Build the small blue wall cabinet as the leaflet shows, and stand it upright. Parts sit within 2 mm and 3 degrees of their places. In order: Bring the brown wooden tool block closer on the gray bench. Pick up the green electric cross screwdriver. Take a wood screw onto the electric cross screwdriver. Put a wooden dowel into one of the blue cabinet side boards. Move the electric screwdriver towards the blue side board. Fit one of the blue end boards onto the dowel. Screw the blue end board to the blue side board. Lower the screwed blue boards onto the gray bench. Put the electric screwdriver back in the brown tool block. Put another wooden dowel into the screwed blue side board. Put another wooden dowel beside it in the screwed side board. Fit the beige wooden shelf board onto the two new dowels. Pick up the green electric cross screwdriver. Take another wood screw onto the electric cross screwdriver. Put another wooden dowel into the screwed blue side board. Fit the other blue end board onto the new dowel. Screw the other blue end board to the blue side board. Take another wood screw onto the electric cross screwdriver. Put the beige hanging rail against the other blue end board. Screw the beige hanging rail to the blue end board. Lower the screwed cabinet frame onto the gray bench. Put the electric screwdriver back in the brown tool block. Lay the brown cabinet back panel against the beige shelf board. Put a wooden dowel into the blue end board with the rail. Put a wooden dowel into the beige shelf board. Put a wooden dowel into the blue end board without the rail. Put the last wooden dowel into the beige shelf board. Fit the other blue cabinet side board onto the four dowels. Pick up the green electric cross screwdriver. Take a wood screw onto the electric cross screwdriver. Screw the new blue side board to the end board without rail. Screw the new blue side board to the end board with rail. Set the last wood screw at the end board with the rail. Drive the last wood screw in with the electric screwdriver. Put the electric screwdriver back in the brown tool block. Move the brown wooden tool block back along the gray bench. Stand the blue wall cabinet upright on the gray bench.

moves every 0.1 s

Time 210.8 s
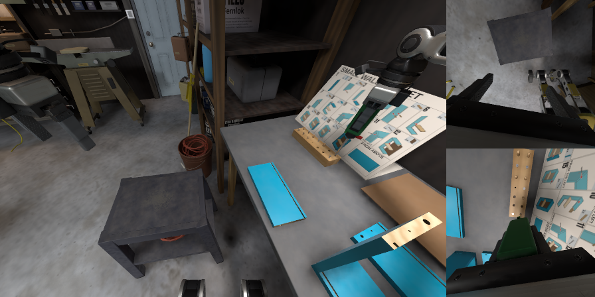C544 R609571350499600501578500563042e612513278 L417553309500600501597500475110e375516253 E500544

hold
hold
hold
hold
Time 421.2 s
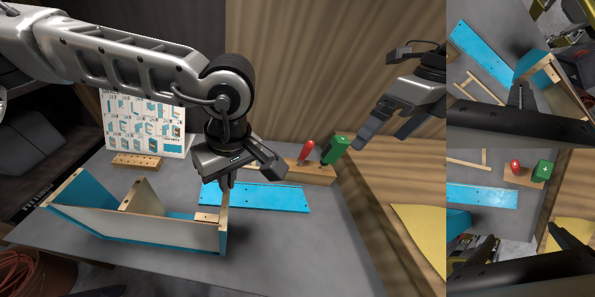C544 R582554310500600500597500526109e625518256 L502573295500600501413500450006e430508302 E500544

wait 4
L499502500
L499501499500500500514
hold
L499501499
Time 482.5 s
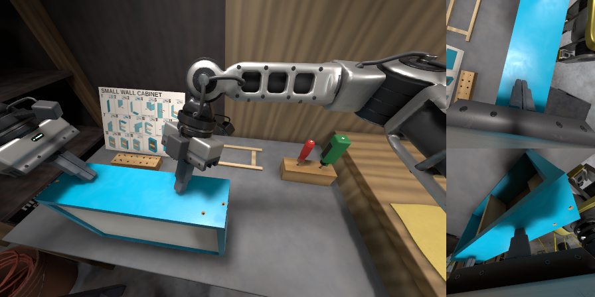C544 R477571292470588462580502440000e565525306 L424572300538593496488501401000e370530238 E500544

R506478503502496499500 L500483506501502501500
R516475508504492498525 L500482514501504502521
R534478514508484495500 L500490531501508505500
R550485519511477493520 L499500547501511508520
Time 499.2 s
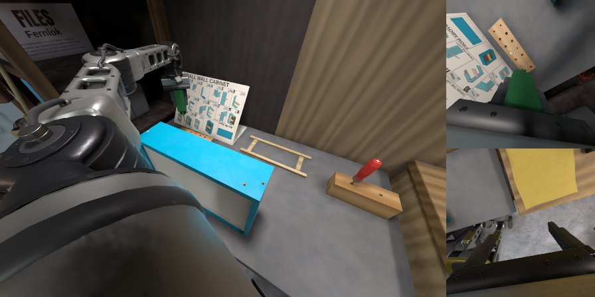C544 R614555219501600499582499443110e602523152 L449587415500600503402500482042e435529342 E550544

hold
hold
hold
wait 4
L501499501
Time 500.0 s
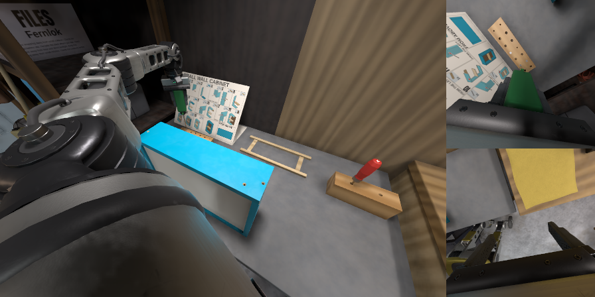C544 R614555219501600499582499443110e602523152 L449587415499600503402500482042e436529342 E550544

hold
L501499500
hold
hold
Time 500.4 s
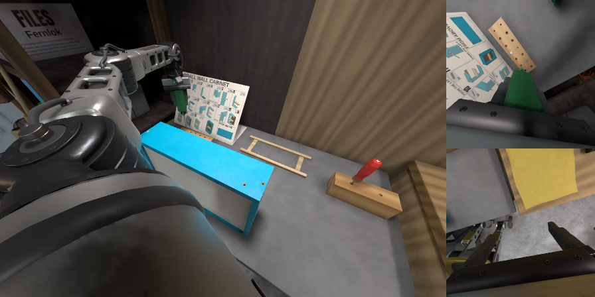C544 R614555219501600499582499443110e602523152 L450587415499600503402500482042e436529342 E550544

L499501501
L499503501
L499505501
L499507501
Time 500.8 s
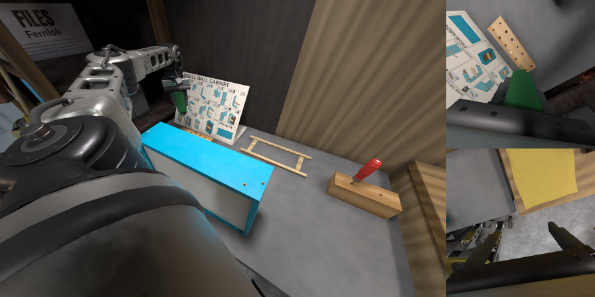C544 R614555219501600499582499443110e602523152 L449589415499600503402500482042e437530342 E550544

L499507501
L500505501
L500507500
L500509501
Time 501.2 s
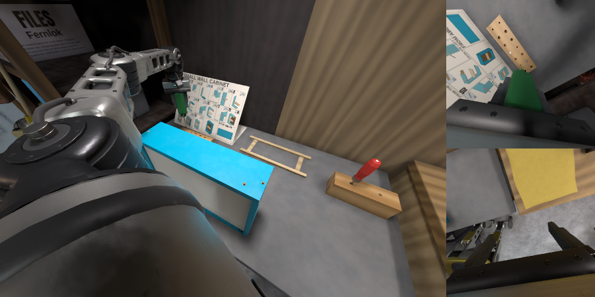C544 R614555219501600500582499443110e602523152 L449590416499600503402500482042e438530343 E550544

L499510501
L499509501
hold
hold
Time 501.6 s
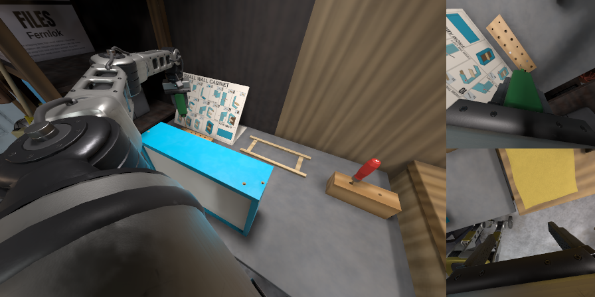C544 R614555219500600500582499443110e602523153 L449591416499600504402500481042e438531344 E550544

hold
hold
hold
hold
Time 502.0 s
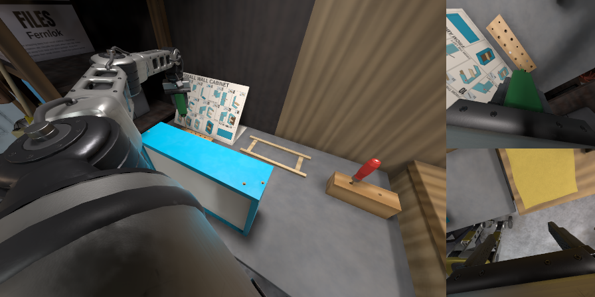C544 R614555219500600500582499443110e602523153 L449591416499600504402500481042e437531344 E550544

hold
hold
hold
L500507501
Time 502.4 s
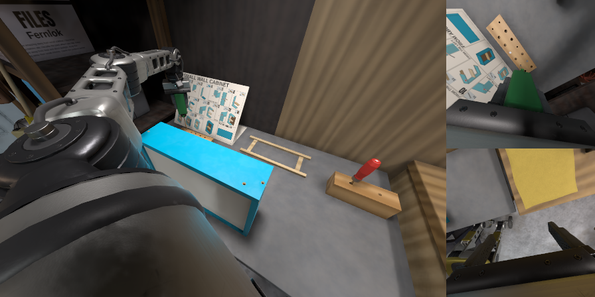C544 R614555219500600500582499443110e602523152 L449591416499600504402500481042e437531344 E550544

L500505501
L499500501
L499496501
L500491500
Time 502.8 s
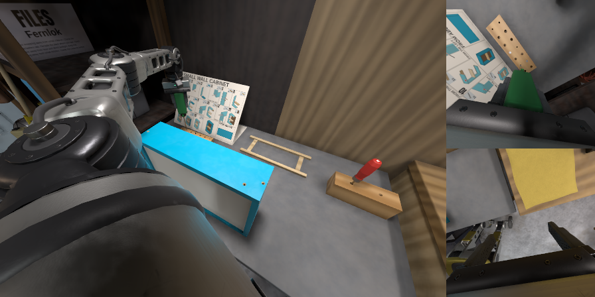C544 R614554219501600499582499443110e602523152 L449590416500600503402500482042e437530343 E550544

L500487500
L500489500
L500493500
L500496500
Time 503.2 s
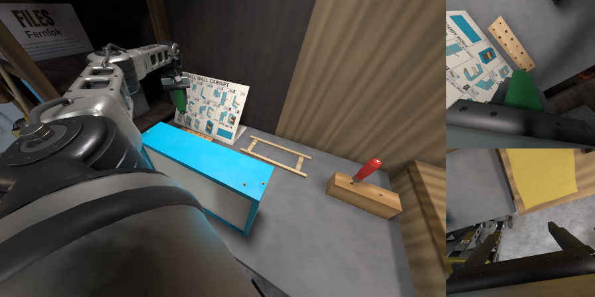C544 R614554219501600499582499443110e602523152 L449587416499600503402500482042e437529343 E550544

hold
hold
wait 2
L501501500
L501504500
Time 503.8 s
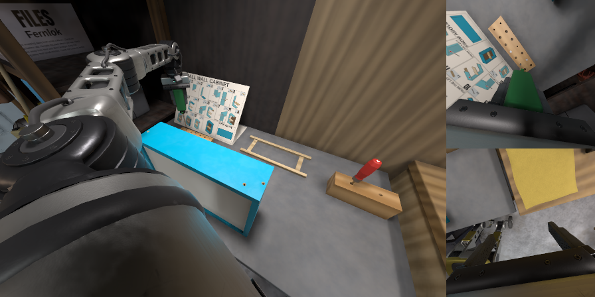C544 R614555219501600499582499443110e602523152 L449586416499600503402500482042e437529343 E550544

L500507500
L500509500
L501508500
L501506500
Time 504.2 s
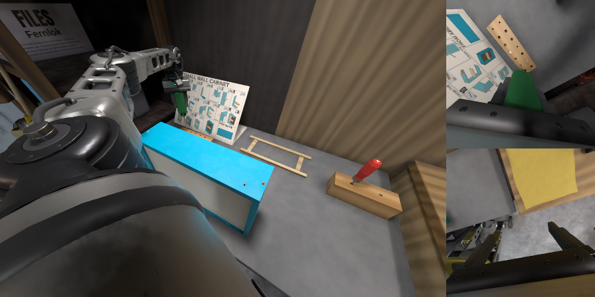C544 R614555219501600499582499443110e602523152 L449590416499600503402500482042e438530343 E550544

L500506500
L500507500
L500508500
L500509501
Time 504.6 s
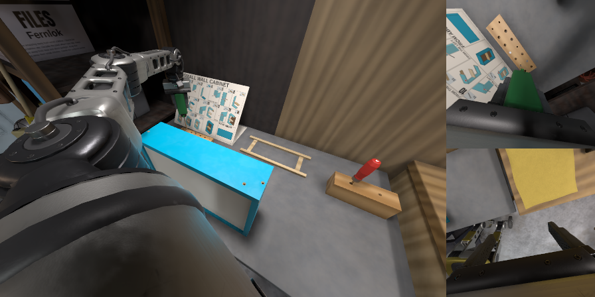C544 R614555219500600500582499443110e602523152 L449591416499600504402500481042e438531344 E550544

hold
hold
L499509501
hold
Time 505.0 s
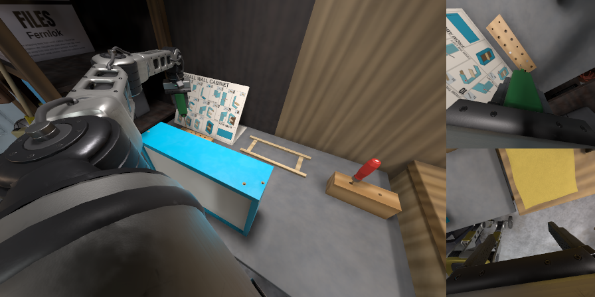C544 R614555219500600500582499443110e602523152 L449591416499600504402499481042e438531344 E550544

hold
hold
hold
hold
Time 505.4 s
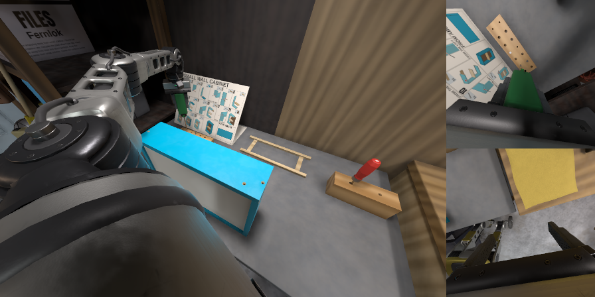C544 R614555219500600500582499443110e602523153 L449591416499600504402500481042e438531344 E550544

L499507501
L499504501
L499500501
L500495501
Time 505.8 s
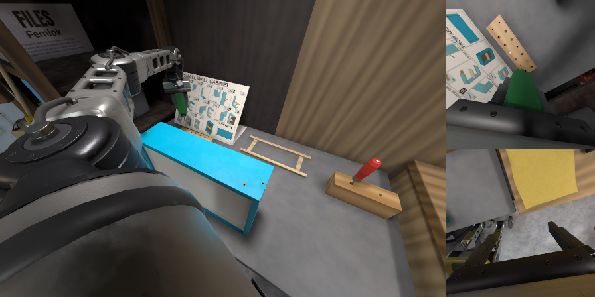C544 R614555219501600500582499443110e602523152 L449591416499600503402500482042e438531343 E550544

L500491500
L500487500
L500489499
L500493500
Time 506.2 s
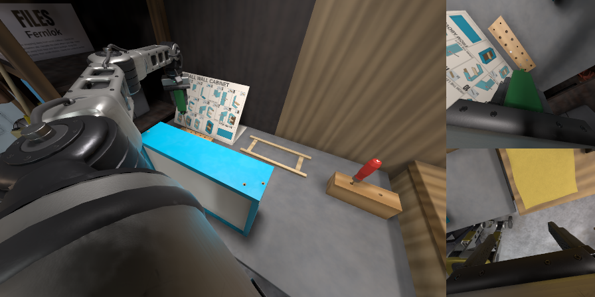C544 R614554219501600499582499443110e602523152 L449587416499600503402500482042e437530343 E550544

hold
L500498500
hold
hold
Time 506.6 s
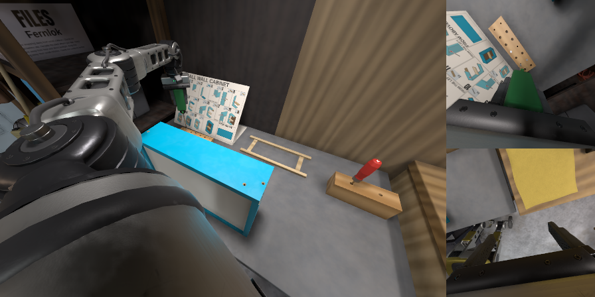C544 R614555219501600499582499443110e602523152 L449586416499600503402500482042e437529343 E550544

hold
L501504500
L501509500
hold
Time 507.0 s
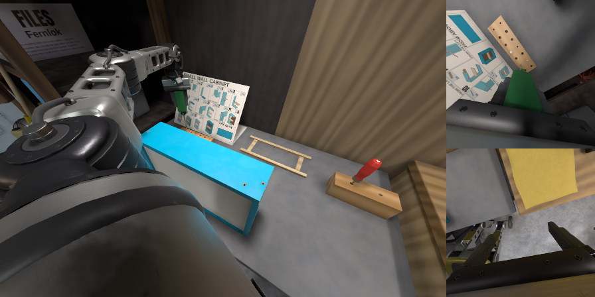C544 R614555219501600499582499443110e602523152 L449589416499600503402500482042e438530343 E550544

L500501500
L500499500
hold
hold
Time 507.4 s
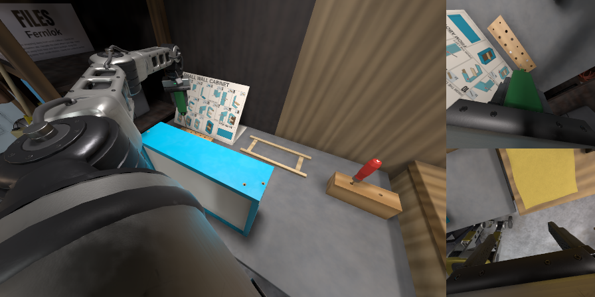C544 R614555219501600499582499443110e602523152 L449589416499600503402500482042e438530343 E550544

hold
hold
hold
hold
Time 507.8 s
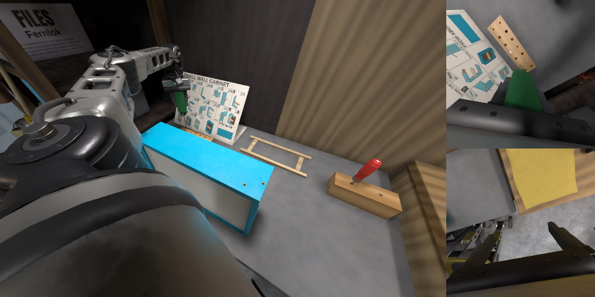C544 R614555219501600499582499443110e602523152 L449589416499600503402500482042e438530343 E550544

hold
hold
L500498500
hold
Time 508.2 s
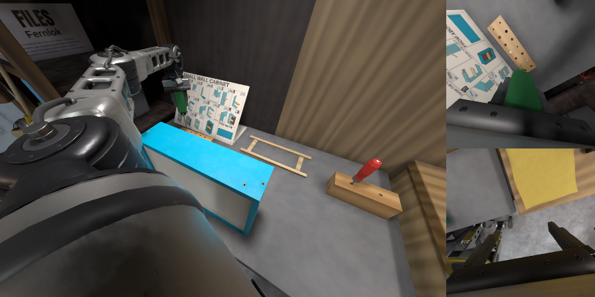C544 R614555219501600499582499443110e602523152 L449589416499600503402500482042e438530343 E550544

hold
hold
hold
hold
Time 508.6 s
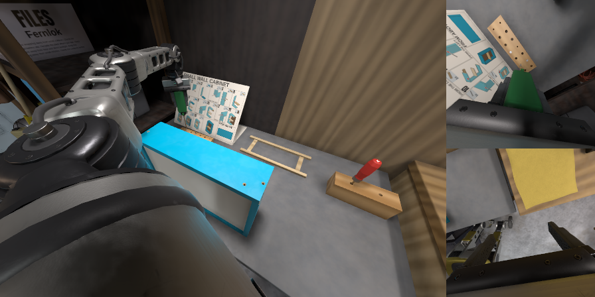C544 R614555219501600499582499443110e602523152 L449589416499600503402500482042e438530343 E550544

hold
hold
hold
hold
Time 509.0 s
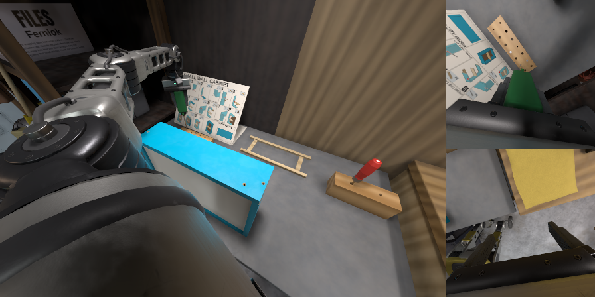C544 R614555219501600499582499443110e602523152 L449589416499600503402500482042e438530343 E550544

hold
hold
hold
L500497500
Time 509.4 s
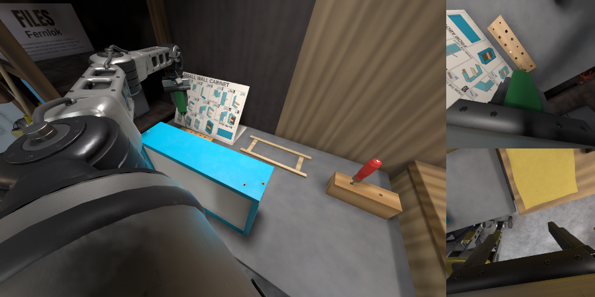C544 R614555219501600499582499443110e602523152 L449589416499600503402500482042e438530343 E550544

hold
L500497499
L500497499
L500496500
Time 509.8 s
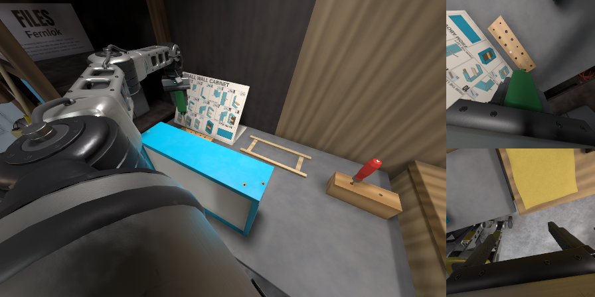C544 R614555219501600499582499443110e602523152 L449588416499600503402500482042e437530343 E550544

L500496500
hold
L500497500
hold
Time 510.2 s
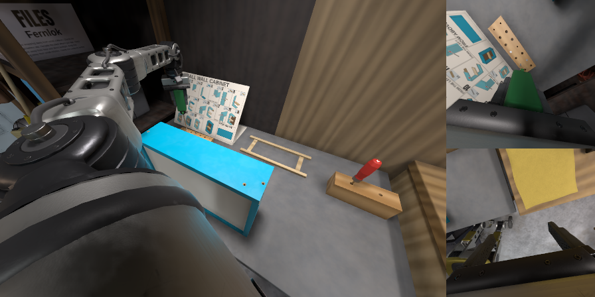C544 R614555219501600499582499443110e602523152 L449587416499600503402500482042e437530343 E550544

hold
hold
hold
hold
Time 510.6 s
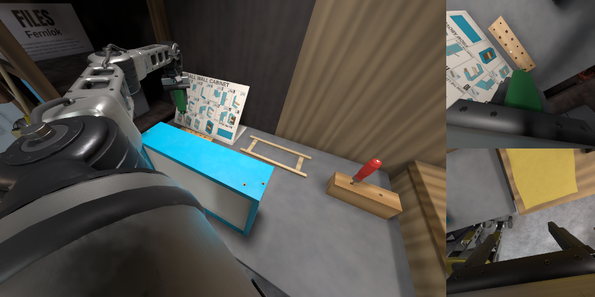C544 R614555219501600499582499443110e602523152 L449587416499600503402500482042e437530343 E550544

hold
hold
hold
hold
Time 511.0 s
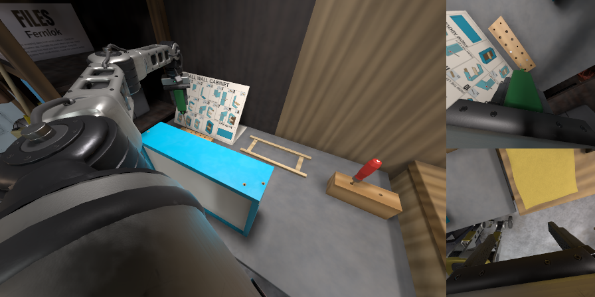C544 R614555219501600499582499443110e602523152 L449587416499600503402500482042e437530343 E550544

hold
hold
hold
hold
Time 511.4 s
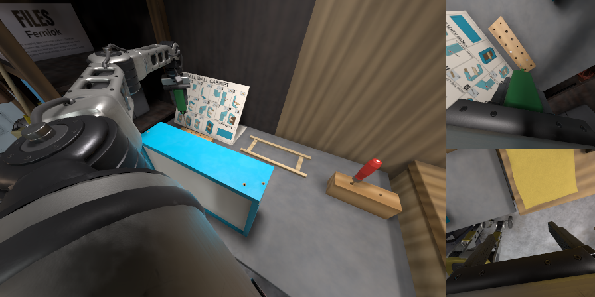C544 R614555219501600499582499443110e602523152 L449587416499600503402500482042e437530343 E550544

hold
hold
hold
hold
hold
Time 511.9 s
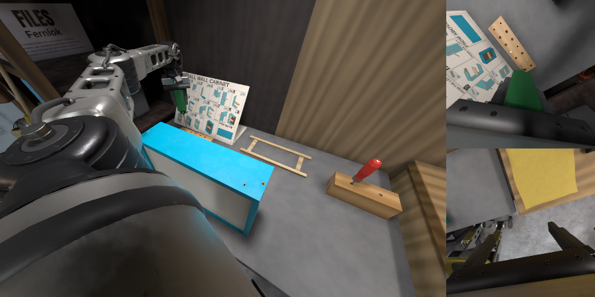C544 R614555219501600499582499443110e602523152 L449587416499600503402500482042e437530343 E550544

L499500500
hold
L500500500
L500500500
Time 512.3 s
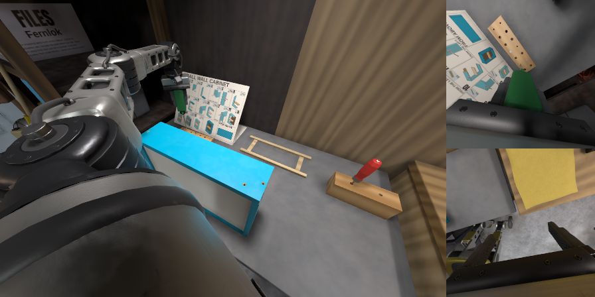C544 R614555219501600499582499443110e602523152 L449587416499600503402500482042e437530343 E550544

L500501499
hold
L500500500
L500500500
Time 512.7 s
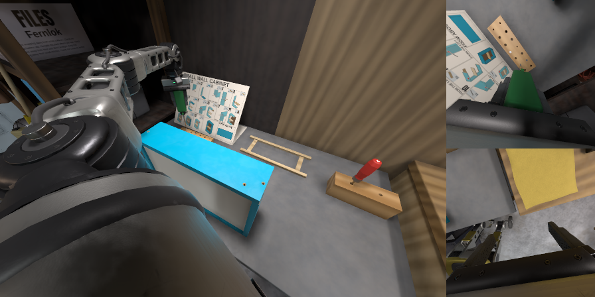C544 R614555219501600499582499443110e602523152 L449588416499600503402500482042e437530343 E550544

L500501500
L500501500
hold
L500500500
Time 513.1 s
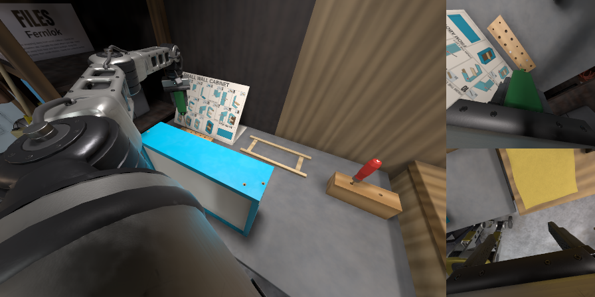C544 R614555219501600499582499443110e602523152 L449589416499600503402500482042e437530343 E550544

L500500500
L500501500
hold
L500500500
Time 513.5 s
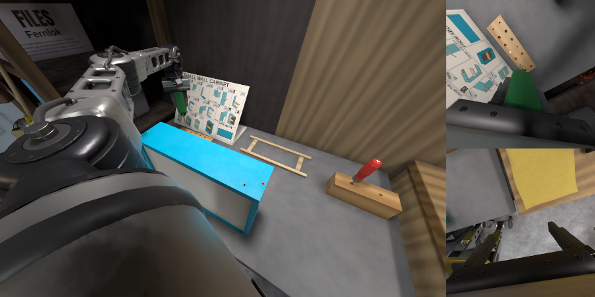C544 R614555219501600499582499443110e602523152 L449589416499600503402500482042e437530343 E550544

L500500500
hold
L500500500
L500500500
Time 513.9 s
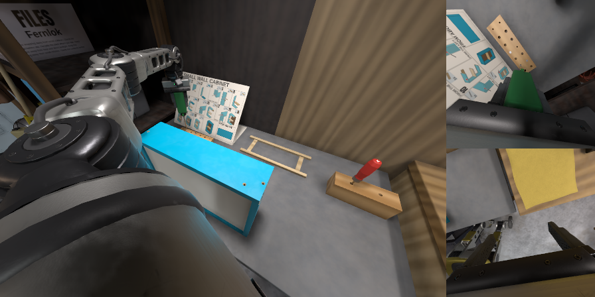C544 R614555219501600499582499443110e602523152 L449590416499600503402500482042e437530343 E550544

L500501500
hold
L500500500
L500500501
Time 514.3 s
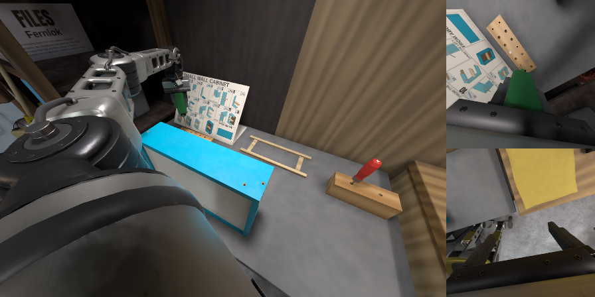C544 R614555219501600499582499443110e602523152 L449590416499600503402500482042e437531343 E550544

L500501501
hold
hold
hold
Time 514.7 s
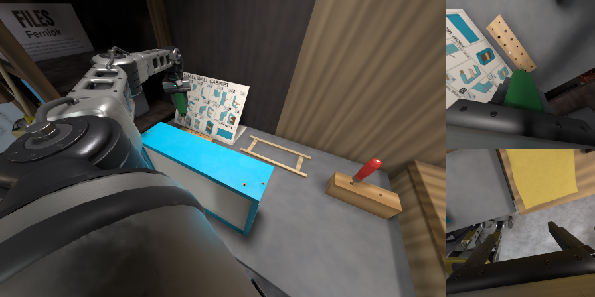C544 R614555219501600499582499443110e602523152 L449591416499600503402500482042e438531343 E550544

L500500500
L500501500
hold
L500499500
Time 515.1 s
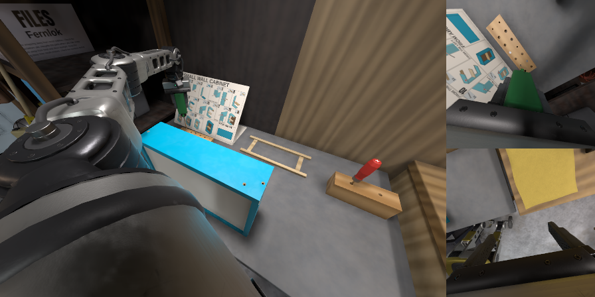C544 R614555219501600500582499443110e602523152 L449591416499600503402500482042e438531343 E550544

hold
hold
hold
hold
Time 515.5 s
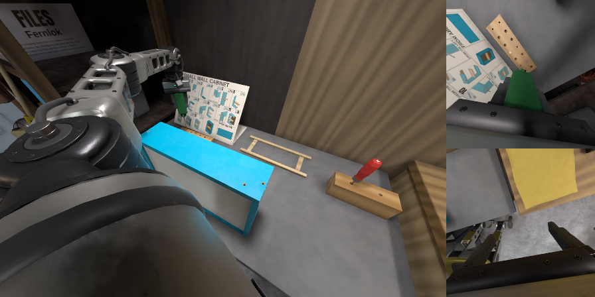C544 R614555219501600499582499443110e602523152 L449591416499600503402500482042e438531343 E550544

hold
hold
L500500500
hold
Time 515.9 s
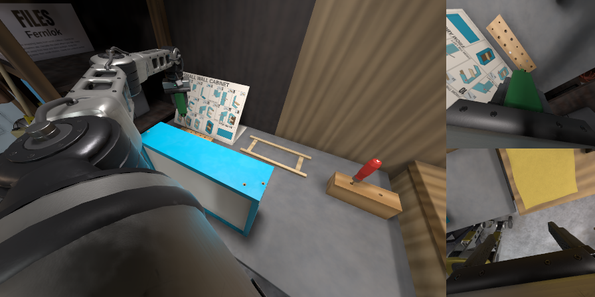C544 R614555219501600499582499443110e602523152 L449591416499600503402500482042e438531343 E550544

hold
hold
hold
hold
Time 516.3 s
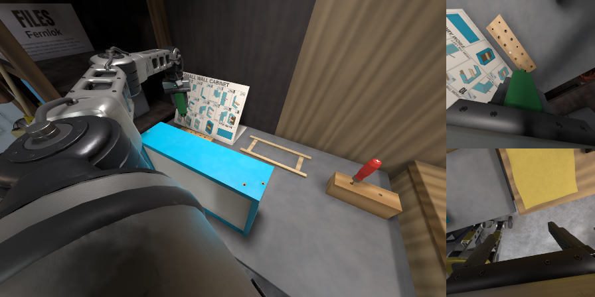C544 R614555219501600499582499443110e602523152 L449591416499600503402500482042e437531343 E550544

hold
hold
L500501501
L500500501
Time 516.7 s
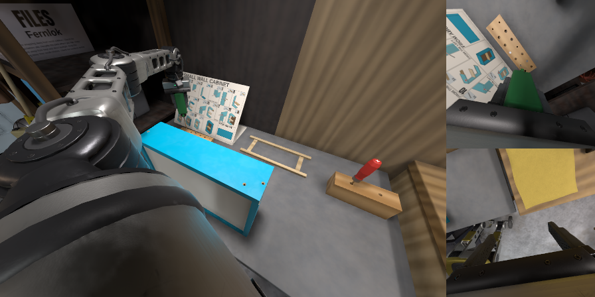C544 R614555219501600500582499443110e602523152 L449591416499600503402500482042e438531343 E550544

hold
hold
hold
hold
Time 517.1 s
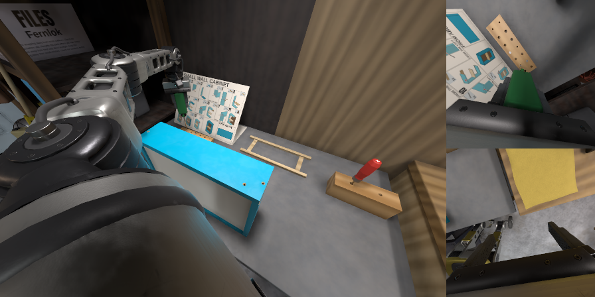C544 R614555219501600499582499443110e602523152 L449591416499600503402500482042e438531343 E550544

hold
hold
L500499499
L500498499
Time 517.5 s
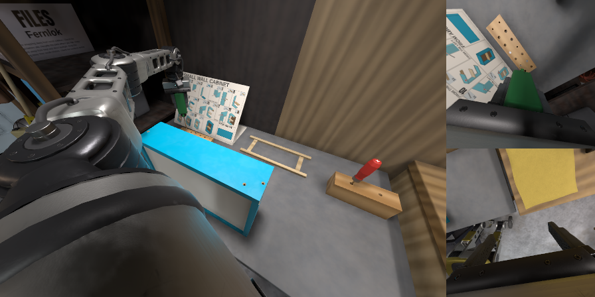C544 R614555219501600499582499443110e602523152 L449591416499600503402500482042e437531343 E550544

L500497500
L500496500
L500496500
hold
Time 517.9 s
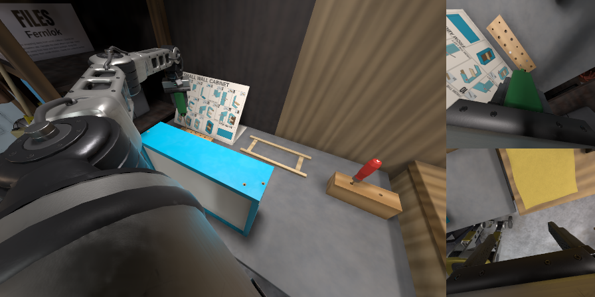C544 R614555219501600499582499443110e602523152 L449590416499600503402500482042e437531343 E550544

hold
hold
hold
hold
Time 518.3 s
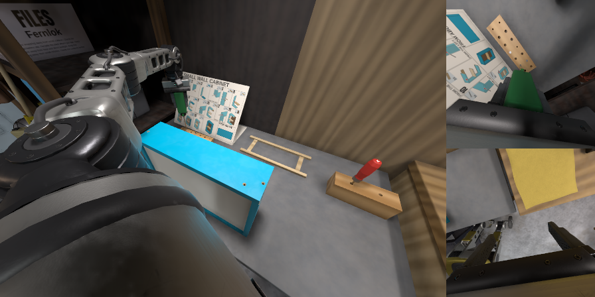C544 R614555219501600499582499443110e602523152 L449590416499600503402500482042e437530343 E550544

hold
hold
hold
hold
